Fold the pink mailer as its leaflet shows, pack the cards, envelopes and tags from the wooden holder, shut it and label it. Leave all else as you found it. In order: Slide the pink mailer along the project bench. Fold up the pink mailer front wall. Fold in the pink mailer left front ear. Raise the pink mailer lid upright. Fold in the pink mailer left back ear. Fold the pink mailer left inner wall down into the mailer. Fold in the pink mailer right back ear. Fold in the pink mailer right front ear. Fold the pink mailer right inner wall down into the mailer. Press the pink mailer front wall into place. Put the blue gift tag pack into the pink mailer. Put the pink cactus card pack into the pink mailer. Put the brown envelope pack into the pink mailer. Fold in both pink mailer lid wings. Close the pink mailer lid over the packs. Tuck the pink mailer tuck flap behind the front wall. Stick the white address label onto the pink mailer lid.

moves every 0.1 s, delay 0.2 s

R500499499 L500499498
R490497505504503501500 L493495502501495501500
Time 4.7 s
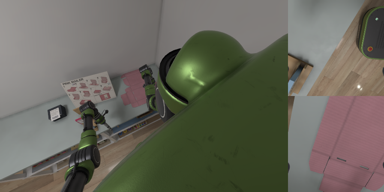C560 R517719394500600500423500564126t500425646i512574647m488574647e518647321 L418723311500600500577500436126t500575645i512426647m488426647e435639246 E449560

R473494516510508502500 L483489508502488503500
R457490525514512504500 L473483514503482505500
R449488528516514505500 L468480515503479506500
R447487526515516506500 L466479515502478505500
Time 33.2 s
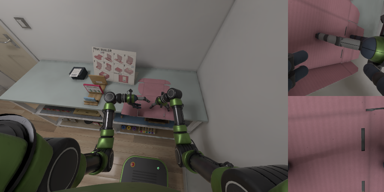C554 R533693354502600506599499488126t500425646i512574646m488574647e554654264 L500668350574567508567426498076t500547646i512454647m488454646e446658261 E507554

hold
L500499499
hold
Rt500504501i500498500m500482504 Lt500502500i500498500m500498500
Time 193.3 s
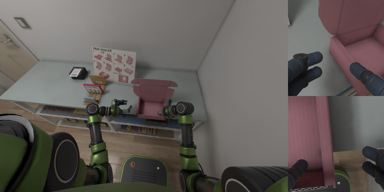C554 R543682334508596528599496488082t500449646i512548648m488548647e555659236 L470668348561546565576492435037t500528645i512473647m488474647e448658242 E507554

R460501473516502500500 L475499511507491498500
R452514474517503498500 L475498512507491499500
R451523479518504497500 L475498511507491499500
R452529487517504498500 L476498511508491498500
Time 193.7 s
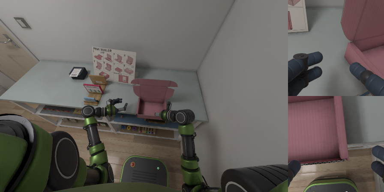C554 R535675328506590544599500486098t500441645i512557647m488557647e557658222 L461667353554539574582495443037t500528645i512473647m488474647e449658242 E507554

R456532496515503498500 L476498511508490498500
R466527506512502499500 L477499511507490498500
R478520513508501499500 L478499510507490499500
R490510517 L480499510507491498500
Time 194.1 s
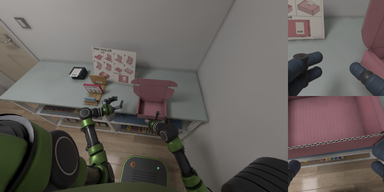C554 R520682324511580559598499482098t500441645i512557647m488557647e567655211 L454666357548532582587498450037t500528645i512473647m488474647e449658243 E507554

R498504519 L481498509507491498500
R501500520 L482498508507491498500
R503500521 L482498508508491499500
R503500521 L483499507508490499500
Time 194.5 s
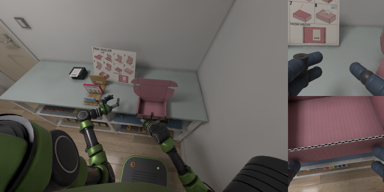C554 R513688329514575565598499480098t500441645i512557647m488557647e567656215 L445666361538523590592499461037t500528645i512473647m488474647e450658243 E507554

R503500520 L484499507507490498500
R502499519 L485499507507491498500
R502498516 L485499507507491498500
R501496507 L485499507508491498500
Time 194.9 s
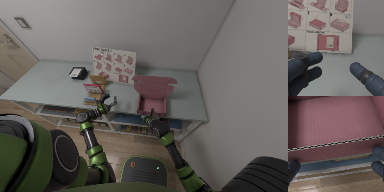C554 R514689336513575565598500480099t500441645i512557647m488557647e563657220 L439665364528514595596501472037t500528645i512473647m488474647e450658242 E507554

R502493497 L485499506507491498500
R508487489502500500500 L489499504505493499500
R517482485503499500500 L493498502504495500500
R532478486504498500500
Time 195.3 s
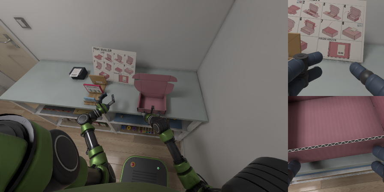C554 R515688340513575565598500480099t500441645i512557647m488557647e561658223 L433665367518505598598500482037t500528645i512473647m488474647e451658242 E507554

R543475490505497499500 L499499500501499500500
R551473493506497499500
R553472494507497499500
R554472494507497499500
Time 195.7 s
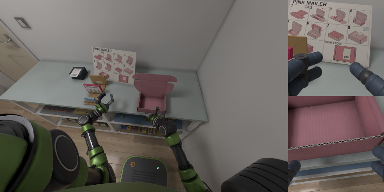C554 R523681336512572568598500483099t500441645i512557647m488557647e563656215 L431665368513502599599500487037t500528645i512473647m488474647e451658242 E507554

R551473495507498498500
R536481496
R519490498503499499500
hold
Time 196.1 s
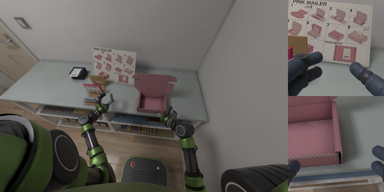C554 R539672334510567574599501486099t500441645i512557647m488557647e556654206 L431665369513502599599500487037t500528645i512473647m488474647e450658242 E507554

R501499499500500500500
hold
hold
hold
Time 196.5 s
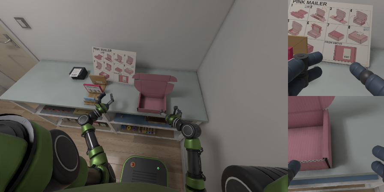C554 R546669333510564576599500487099t500441645i512557647m488557647e554654205 L431665369513502599599500487037t500528645i512473647m488474647e451658242 E507554

hold
hold
hold
R500499498
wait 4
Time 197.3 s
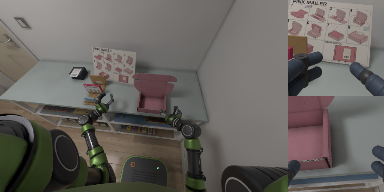C554 R546668333510564576599500487099t500441645i512557647m488557647e554654205 L431665369513502599599500487037t500528645i512473647m488474647e451658242 E507554

Lt500504501i500496501m500496501
Lt500523503i500477503m500477503
Lt500547497i500453497m500455497
Lt500564484i500440488m500438486
Lt500551481i500449482m500446480
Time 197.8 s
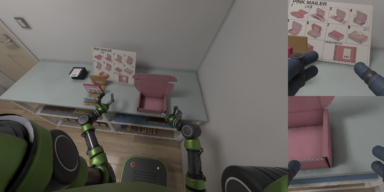C554 R546668333510564576599500487099t500441645i512557647m488557647e554654205 L431665369513502599599500487050t500534647i512467648m488467648e451658242 E507554

Lt500532482i500466482m500465482
Lt500513490
hold
hold
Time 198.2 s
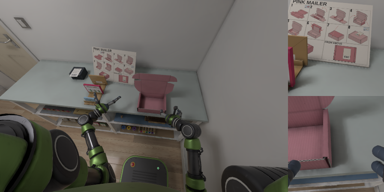C554 R546668333510564576599500487099t500441645i512557647m488557647e554654205 L431665369513502599599500487126t500600629i512402632m488401631e451658242 E507554

B499503500
B497514500
B493528500
B490542500
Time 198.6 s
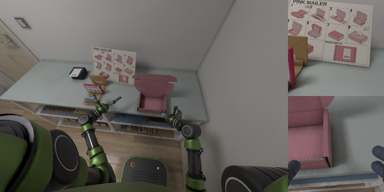C554 R546668333510564576599500487099t500441645i512557647m488557647e554654205 L431665369513502599599500487126t500602627i512398629m488398629e450658242 E507554

B487552500
B486559501
B485560501
B487555500
